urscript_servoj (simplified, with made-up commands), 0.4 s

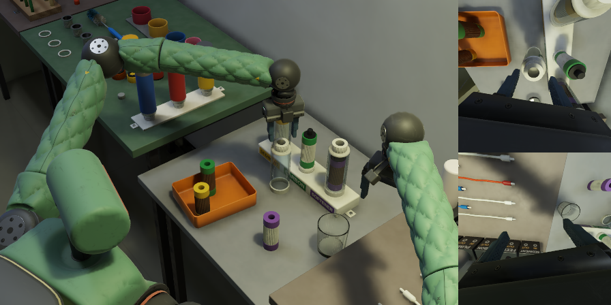R joints 154 69 -129 114 -63 102 -140, 591 -453 234, 0 0 -100, 0 100 0, 110. L joints 116 21 -105 90 -66 84 115, 795 -42 114, 0 -1 -100, 76 -65 1, 59. Torso joints 507. Camera -467 -785 1292, 61 45 -65, 58 -81 -2
right: servoj([2.6851, 1.2030, -2.2558, 1.9854, -1.1046, 1.7771, -2.4416])
right: rq_move(0)
left: servoj([2.0209, 0.3595, -1.8340, 1.5654, -1.1554, 1.4733, 1.9990])
left: rq_move(118)
set_torso([0.507])

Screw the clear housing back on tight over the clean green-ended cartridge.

right: servoj([2.6857, 1.2034, -2.2557, 1.9867, -1.1048, 1.7774, -2.4407])
left: servoj([2.0189, 0.3650, -1.8350, 1.5740, -1.1547, 1.4727, 2.0016])
